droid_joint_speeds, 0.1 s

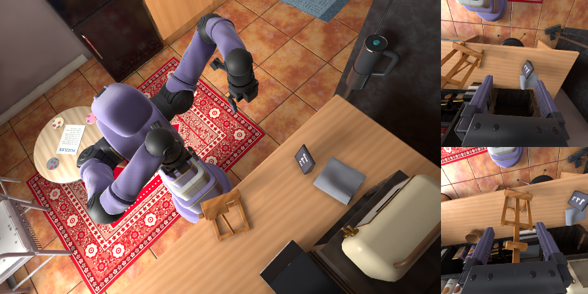R joints 122 8 -70 88 -60 111 -85, 286 35 429, 0 1 -100, 5 100 1, 68. L joints 14 124 20 105 131 -107 22, 257 294 433, -1 3 -100, 4 100 3, 68. Torso joints 466. Camera 599 42 1122, -38 14 -92, 65 74 -15

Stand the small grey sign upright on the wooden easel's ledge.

[-0.10, 0.01, 0.07, 0.11, -0.05, 0.01, 0.10, 0.00, 0.01, -0.08, 0.02, 0.07, -0.05, 0.00, 0.06, 0.00, -0.005]
